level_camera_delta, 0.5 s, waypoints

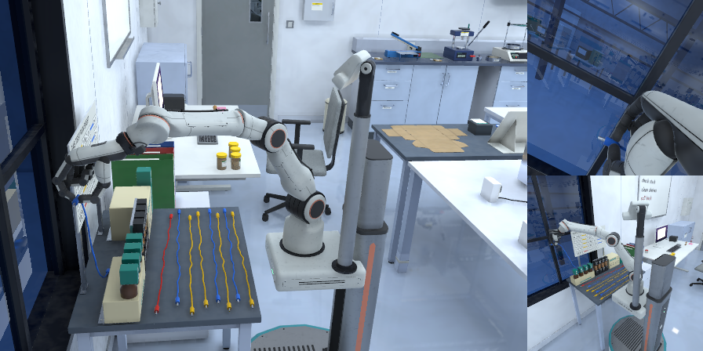R -472 637 1245, -30 93 -22, -94 -32 -10, 0, tips 25 52 154, 27 79 156, 9 64 88, -14 62 79, -31 59 72. Base. Camera 1109, 2 40 92, 100 -4 0

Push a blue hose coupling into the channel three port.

R511380500493507523500t501516492i502485491m500500500r500500500l501500500 B500500500
